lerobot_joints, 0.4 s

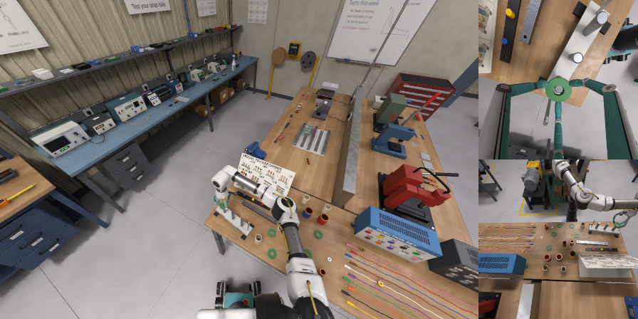R joints 77 7 -80 64 -105 92 96, 576 90 133, 0 0 -100, -76 65 0, 52, tips 0 -32 199, 29 16 199, -28 16 199. Torso joints 491. Base. Camera 59 -5 1137, 68 -1 -73, -2 -100 0
{"j1.pos": 77.4, "j2.pos": 7.4, "j3.pos": -79.8, "j4.pos": 64.3, "j5.pos": -105.5, "j6.pos": 92.0, "j7.pos": 96.1, "grip.pos": 30, "thumb_x.pos": 0.0, "thumb_y.pos": -31.5, "thumb_z.pos": 198.8, "index_x.pos": 28.6, "index_y.pos": 16.5, "index_z.pos": 198.9, "middle_x.pos": -28.3, "middle_y.pos": 16.3, "middle_z.pos": 199.0, "t1.pos": 491.3, "forward.pos": 0.0, "left.pos": 0.0, "turn_left.pos": 0.0}

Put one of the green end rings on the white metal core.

{"j1.pos": 73.6, "j2.pos": 6.8, "j3.pos": -81.7, "j4.pos": 61.8, "j5.pos": -107.8, "j6.pos": 87.6, "j7.pos": 94.8, "grip.pos": 21, "thumb_x.pos": 0.0, "thumb_y.pos": -27.2, "thumb_z.pos": 197.9, "index_x.pos": 20.1, "index_y.pos": 11.5, "index_z.pos": 197.1, "middle_x.pos": -19.8, "middle_y.pos": 11.3, "middle_z.pos": 197.2, "t1.pos": 491.3, "forward.pos": 0.0, "left.pos": 0.1, "turn_left.pos": 0.0}
